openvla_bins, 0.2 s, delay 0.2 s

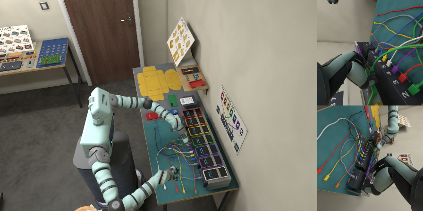R 126 454 1481, 59 61 53, 19 -74 65, 11, tips 15 23 91, 14 56 92, 6 37 63. L 240 287 1756, 58 46 67, -19 -73 66, 2, tips 15 -29 90, 15 -49 92, 5 -38 52. Base. Camera 1635, -3 -67 -75

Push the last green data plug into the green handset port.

128 128 128 128 128 128 33 128 128 128 128 128 128 128 128 128 130 128 128 128 128 129 0 128 128 128 128 128 128 128 128 128 128 128 128
